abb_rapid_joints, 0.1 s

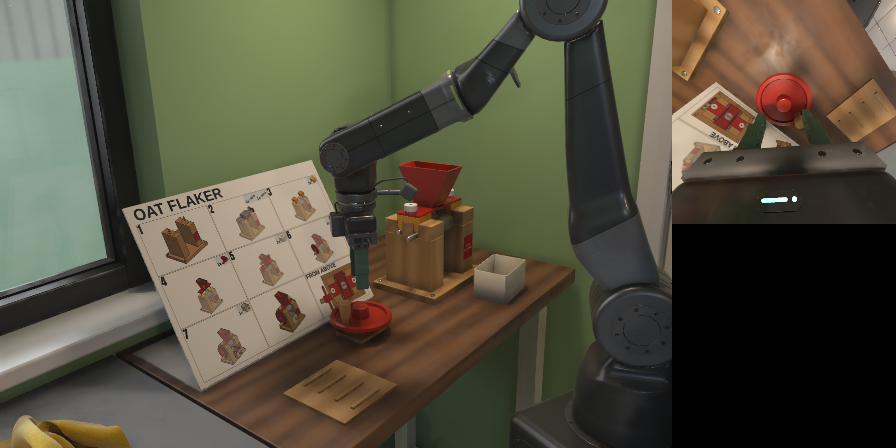R joints -45 23 93 0 64 -26, 407 251 108, 0 0 -100, -94 34 0, 52. Torso joints 358. Base. Camera -449 699 503, 86 -41 -30, -44 -90 -5
MoveAbsJ [-44.6,22.8,93.0,0.1,64.3,-25.7], vmax, fine, tool0;
g_MoveTo 52.1;
Set_torso [357.7];
Set_base [0.0,0.0,0.0];

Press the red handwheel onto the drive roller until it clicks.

MoveAbsJ [-44.4,24.8,94.6,0.1,60.7,-25.9], vmax, fine, tool0;
Set_base [0.2,-0.1,0.0];
